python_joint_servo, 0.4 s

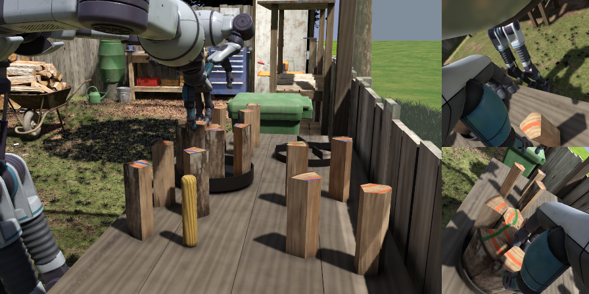R joints 103 39 -106 121 74 -42 20, 524 51 1067, 0 -1 -100, 37 93 -1, 43, tips 21 26 153, 30 90 155, 6 87 154. L joints 87 62 -76 76 114 -114 -122, 596 503 1117, 1 0 -100, 79 61 0, 91, tips 22 -2 153, 30 -113 154, 6 -114 154. Torso joints 560. Base. Camera 563 -1286 1344, 2 97 -26, 100 -2 -1
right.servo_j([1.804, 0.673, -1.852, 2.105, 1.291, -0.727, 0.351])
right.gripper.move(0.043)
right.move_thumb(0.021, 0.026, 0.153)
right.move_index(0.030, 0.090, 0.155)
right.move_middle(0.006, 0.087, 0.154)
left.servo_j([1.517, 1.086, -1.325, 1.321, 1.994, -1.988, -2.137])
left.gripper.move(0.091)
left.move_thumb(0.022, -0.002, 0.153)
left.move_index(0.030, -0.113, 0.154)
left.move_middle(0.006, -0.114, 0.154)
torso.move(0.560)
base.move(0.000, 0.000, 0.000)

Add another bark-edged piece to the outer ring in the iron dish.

right.servo_j([1.811, 0.672, -1.850, 2.099, 1.328, -0.731, 0.324])
right.gripper.move(0.028)
right.move_thumb(0.025, 0.060, 0.143)
right.move_index(0.029, 0.066, 0.149)
right.move_middle(0.006, 0.075, 0.151)
left.servo_j([1.517, 1.087, -1.325, 1.322, 1.995, -1.987, -2.137])
